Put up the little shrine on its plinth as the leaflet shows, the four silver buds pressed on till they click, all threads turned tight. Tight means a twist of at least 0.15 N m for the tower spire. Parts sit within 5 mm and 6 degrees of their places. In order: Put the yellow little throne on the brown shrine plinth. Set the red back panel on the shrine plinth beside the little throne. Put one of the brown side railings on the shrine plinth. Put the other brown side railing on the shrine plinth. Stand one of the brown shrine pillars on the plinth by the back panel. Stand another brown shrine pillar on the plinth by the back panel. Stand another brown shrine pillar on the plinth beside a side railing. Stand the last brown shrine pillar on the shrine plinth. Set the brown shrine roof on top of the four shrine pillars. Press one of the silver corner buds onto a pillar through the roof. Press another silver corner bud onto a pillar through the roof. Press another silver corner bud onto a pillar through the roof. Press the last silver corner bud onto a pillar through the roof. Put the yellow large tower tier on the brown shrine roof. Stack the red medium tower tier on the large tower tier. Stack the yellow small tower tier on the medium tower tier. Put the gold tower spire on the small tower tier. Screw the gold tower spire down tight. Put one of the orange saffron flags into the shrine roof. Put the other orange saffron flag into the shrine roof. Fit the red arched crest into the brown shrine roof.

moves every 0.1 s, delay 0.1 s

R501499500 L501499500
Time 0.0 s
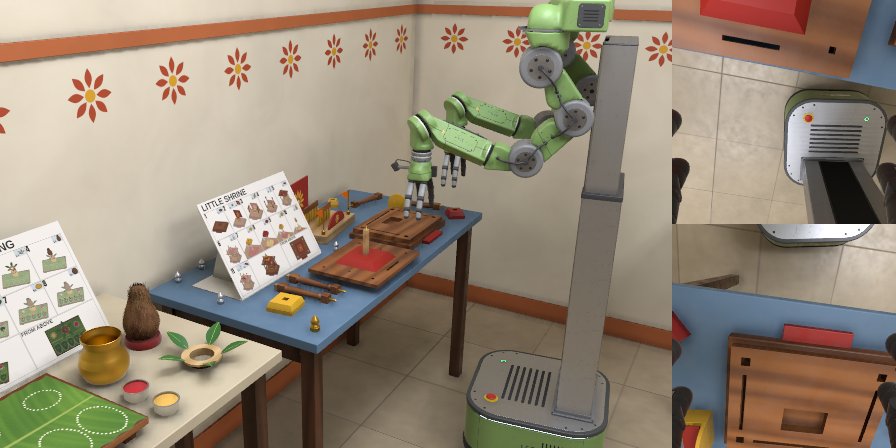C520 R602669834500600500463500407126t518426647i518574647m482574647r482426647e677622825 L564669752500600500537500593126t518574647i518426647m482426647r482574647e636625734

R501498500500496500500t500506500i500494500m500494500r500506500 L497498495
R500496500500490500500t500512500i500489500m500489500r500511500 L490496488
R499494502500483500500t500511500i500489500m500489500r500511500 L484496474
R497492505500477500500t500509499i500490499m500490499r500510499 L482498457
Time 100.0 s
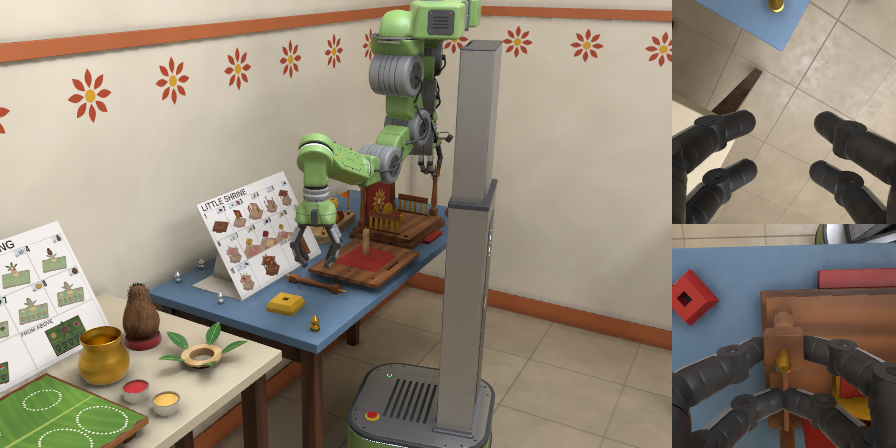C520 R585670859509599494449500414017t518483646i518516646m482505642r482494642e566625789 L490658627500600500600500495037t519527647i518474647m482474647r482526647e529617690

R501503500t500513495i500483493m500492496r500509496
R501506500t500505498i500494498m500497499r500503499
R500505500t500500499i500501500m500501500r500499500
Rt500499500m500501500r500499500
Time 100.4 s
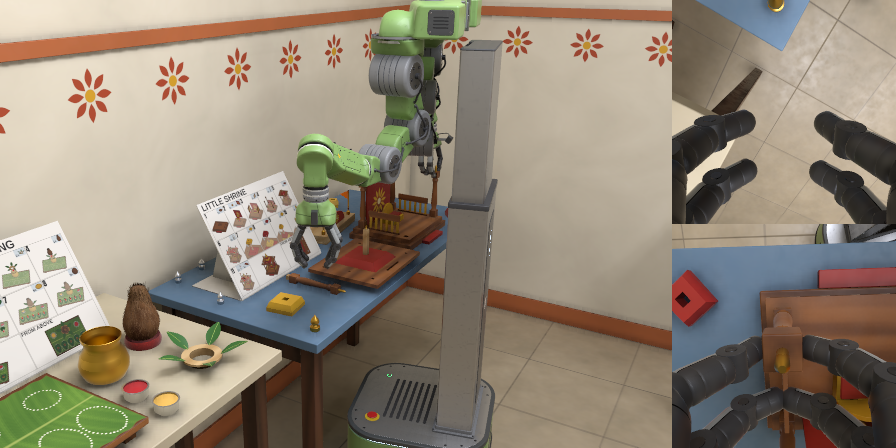C520 R585672858509599494448500414019t518482647i518517646m482505642r482493643e566626789 L490659627500600500600500495037t519527647i518474647m482474647r482526647e529617690

R501500501t500499500i500501500m500502500r500498500
Rt500498500i500501500m500502500r500498500
Rt500495500i500505500m500508501r500492501
Rt500492500i500509500m500515503r500487502
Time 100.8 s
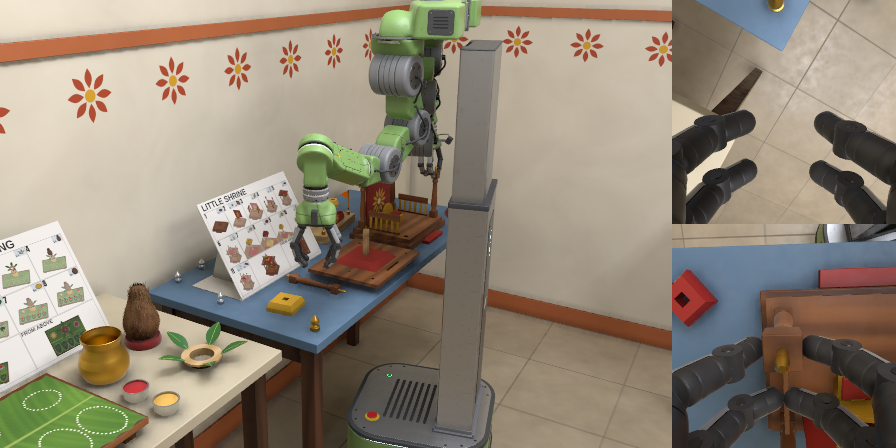C520 R586672859509599494448500414023t518480647i518519646m482507642r482491643e566626789 L490659627500600500600500495037t519527647i518474647m482474647r482526647e529617690

Rt500495500i500507501m500515504r500486503
Ri500503501m500511503
Rm500506501r500494501
R500498500m500504501r500497501
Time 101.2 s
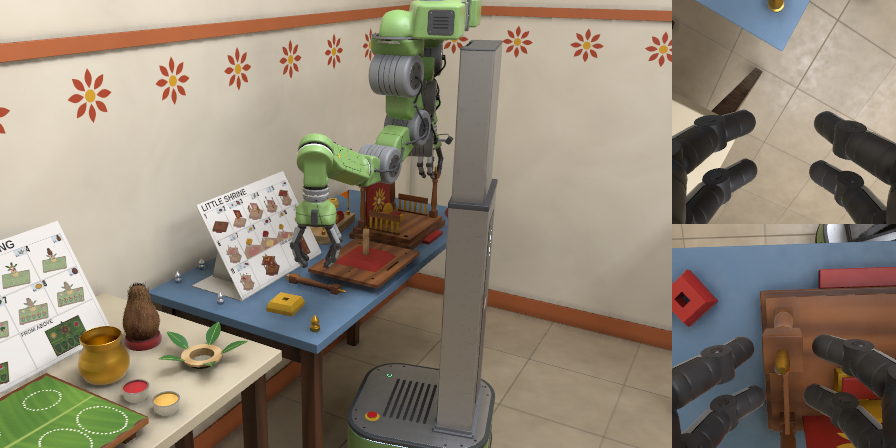C520 R586672859509599494448500414037t518473647i518527647m482522646r482477646e566626789 L490659627500600500600500495037t519527647i518474647m482474647r482526647e529617690

R500488501
R499476501
R498467501m500501500r500499500
R499466501
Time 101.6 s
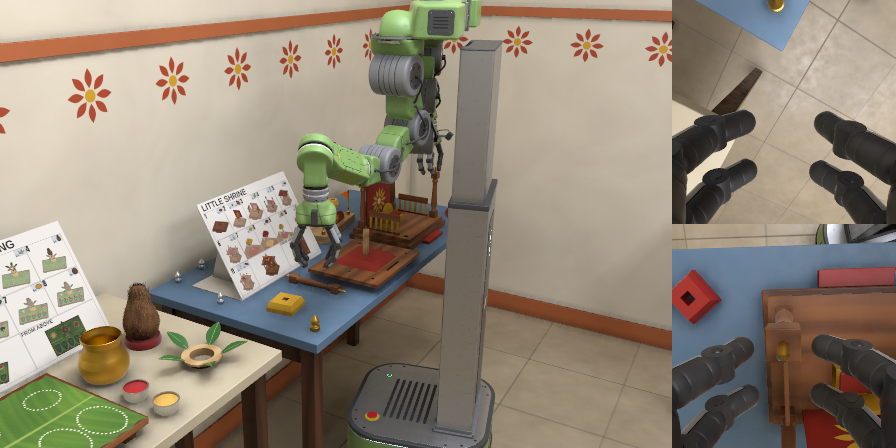C520 R585667859509599495448500414037t518473647i518526647m482526647r482474647e566623789 L490658627500600500600500495037t519527647i518474647m482474647r482526647e529617690

R500478501
hold
hold
hold
